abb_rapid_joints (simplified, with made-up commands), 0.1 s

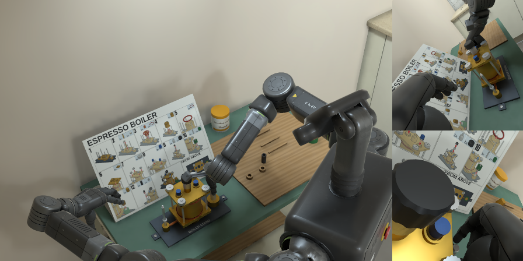R joints 91 26 -113 108 54 -96 136, 456 -142 87, 0 -2 -100, 68 -74 2, 9, tips 15 29 125, 15 65 126, 6 43 70, -10 40 65, -21 39 58. L joints 78 23 -45 31 104 -98 -88, 596 194 208, -3 -28 -96, 10 95 -28, 96, tips 15 12 123, 21 -106 124, 4 -106 125, -13 -107 122, -28 -104 102. Torso joints 291. Base. Camera -147 727 1281, 45 -60 -66, -83 -56 -6
T_ROB_R: MoveAbsJ [91.2,25.8,-112.7,108.4,54.1,-95.5,135.7], v10, fine, tool0;
T_ROB_R: g_MoveTo 9.3;
T_ROB_R: Set_thumb [14.9,29.3,124.6];
T_ROB_R: Set_index [15.0,64.6,125.6];
T_ROB_R: Set_middle [6.5,42.6,70.0];
T_ROB_R: Set_ring [-9.5,40.3,65.4];
T_ROB_R: Set_little [-21.3,38.7,57.6];
T_ROB_L: MoveAbsJ [77.6,22.6,-45.4,31.3,103.6,-98.2,-87.6], v10, fine, tool0;
T_ROB_L: g_MoveTo 96.0;
T_ROB_L: Set_thumb [15.0,12.0,123.1];
T_ROB_L: Set_index [21.1,-105.7,124.2];
T_ROB_L: Set_middle [4.0,-106.2,125.3];
T_ROB_L: Set_ring [-12.5,-106.9,121.5];
T_ROB_L: Set_little [-28.1,-104.4,102.2];
Set_torso [290.8];
Set_base [0.0,0.0,0.0];

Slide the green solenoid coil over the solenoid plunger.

T_ROB_R: MoveAbsJ [91.3,25.9,-112.7,108.5,54.1,-95.6,135.7], v10, fine, tool0;
T_ROB_R: g_MoveTo 9.7;
T_ROB_R: Set_thumb [15.0,28.2,124.6];
T_ROB_R: Set_index [14.9,65.3,125.6];
T_ROB_R: Set_middle [6.5,42.6,72.0];
T_ROB_R: Set_ring [-9.6,40.3,65.7];
T_ROB_R: Set_little [-21.3,38.7,59.2];
